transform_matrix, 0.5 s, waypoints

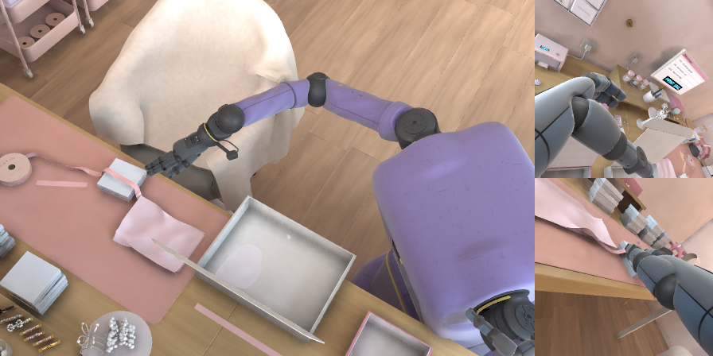R 752 -372 14, 26 3 -97, 96 13 26, 27, tips 51 88 63, 26 130 84, 7 130 84. L 393 307 397, 66 -72 -22, -66 -70 28, 83, tips 17 11 104, 26 -92 107, 7 -92 107. Camera 831 490 1287, -20 -52 -83, -97 24 8
right matrix: -0.131 0.957 0.258 0.752 0.991 0.128 0.031 -0.372 -0.004 0.259 -0.966 0.014; gripper: 0.027; thumb: 0.051 0.088 0.063; index: 0.026 0.130 0.084; middle: 0.007 0.130 0.084
left matrix: 0.356 -0.658 0.664 0.393 0.045 -0.697 -0.715 0.307 0.933 0.285 -0.218 0.397; gripper: 0.083; thumb: 0.017 0.011 0.104; index: 0.026 -0.092 0.107; middle: 0.007 -0.092 0.107

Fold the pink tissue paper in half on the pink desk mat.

right matrix: -0.258 0.952 0.163 0.796 0.966 0.255 0.039 -0.298 -0.004 0.167 -0.986 0.019; thumb: 0.051 0.088 0.064
left matrix: 0.356 -0.657 0.664 0.393 0.046 -0.698 -0.715 0.307 0.933 0.285 -0.219 0.397
